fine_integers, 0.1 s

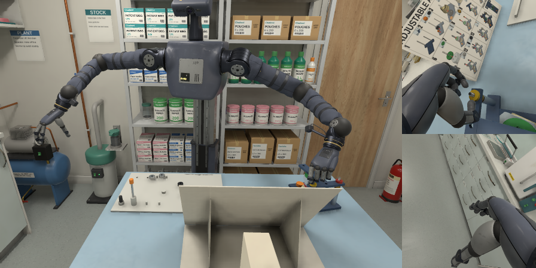R 475 -541 185, 0 0 -100, 91 -42 0, 96, tips 15 -12 123, 21 106 124, 4 106 125, -13 107 122, -28 104 102. L 365 586 130, 2 0 -100, -89 45 -2, 16, tips 17 -25 108, 17 -67 107, 6 -45 64, -10 -42 58, -22 -41 52. Base. Camera 1217 436 615, -88 -30 -37, -33 94 1
47504,-54088,18526,26484,16852,6,9600,1496,-1198,12308,2111,10566,12423,396,10620,12530,-1254,10670,12162,-2815,10437,10222,36533,58597,12997,-16444,26577,-136,1637,1678,-2458,10762,1726,-6727,10713,619,-4463,6443,-972,-4181,5770,-2171,-4128,5181,0,0,0

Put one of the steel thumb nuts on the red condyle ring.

47490,-54109,18519,26485,16852,12,9600,1493,-1193,12310,2112,10562,12425,393,10616,12531,-1256,10666,12164,-2816,10434,10224,36555,58625,15517,-16447,26579,-136,1867,1630,-2337,10742,1682,-7004,10761,619,-4449,7078,-971,-4129,6187,-2170,-4077,5424,10,5,-3
